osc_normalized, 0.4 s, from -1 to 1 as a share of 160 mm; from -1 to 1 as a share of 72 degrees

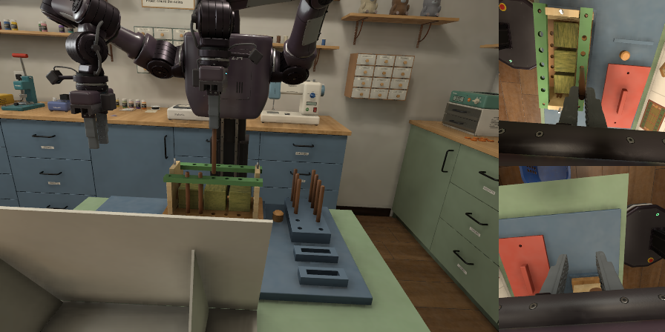R 460 -276 213, 0 0 -100, -100 0 0, 36. L 486 5 278, -1 0 -100, 100 -1 -1, 9. Base. Camera 1146 89 409, -94 0 -33, -2 100 5

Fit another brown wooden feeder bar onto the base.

[-0.002, -0.001, 0.001, 0.000, 0.000, 0.000, 0.34, -0.003, 0.001, -0.169, 0.000, 0.000, 0.000, 1.00, 0.000, 0.000, 0.000]
